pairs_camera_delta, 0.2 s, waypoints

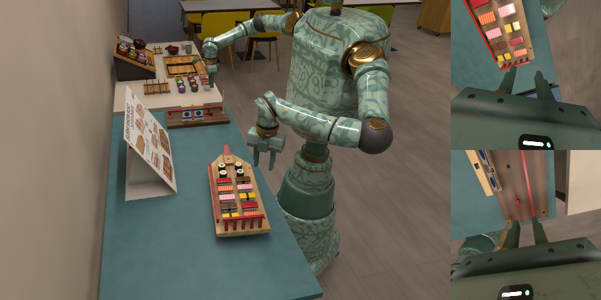R -78 -362 1838, 0 82 58, -22 -56 80, 26. L 125 47 1083, -1 82 57, 93 22 -30, 39. Base. Camera 1713, 1 -82 -57

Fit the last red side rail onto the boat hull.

R: position x=-12 y=+34 z=+44 rotation rx=+0.2 ry=+0.1 rz=+0.2 | L: position x=+0 y=+0 z=+0 | base forward=+0 left=+0 turn_left=+0.0
